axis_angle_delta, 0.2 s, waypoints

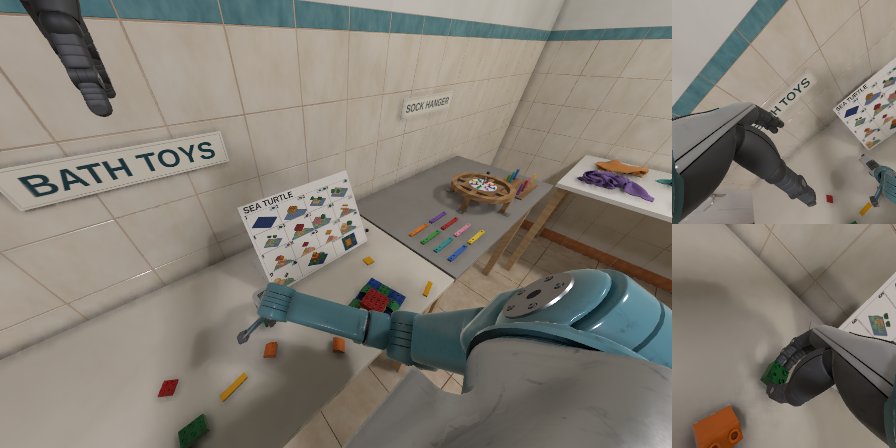R 502 -121 22, 0 0 -100, 100 -7 0, 31, tips 16 25 124, 24 71 125, 6 71 125. L 472 -32 598, 0 0 -100, -100 0 0, 96, tips 15 12 123, 21 -106 124, 4 -106 125. Base. Camera 110 -55 635, 61 -50 -62, -63 -77 0

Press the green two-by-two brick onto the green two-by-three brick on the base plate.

right position: 0.0 0.0 0.0; gripper: 1.1; thumb: 0.3 2.9 -1.0; index: -0.2 -1.6 -0.4; middle: -0.1 -1.6 -0.5
